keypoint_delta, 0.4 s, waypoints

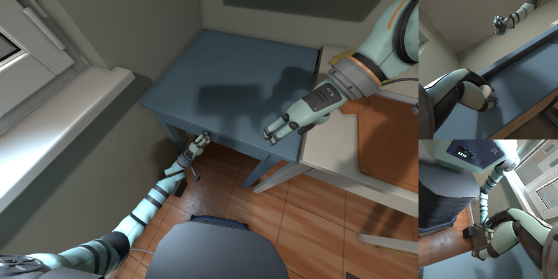R 151 268 145, 0 100 0, -96 0 -29, 57, tips 13 5 104, 18 74 105, 3 74 105. L -26 490 261, 72 12 68, -8 99 -9, 13, tips 14 -29 103, 17 -51 103, 4 -57 103. Base. Head 9 41. Camera 1150, -5 89 46, 100 6 0

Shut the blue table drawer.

R500500500t500500500i500500500m500500500 L502500506500504499501495500t499500500i500499500m500499500 B500500500
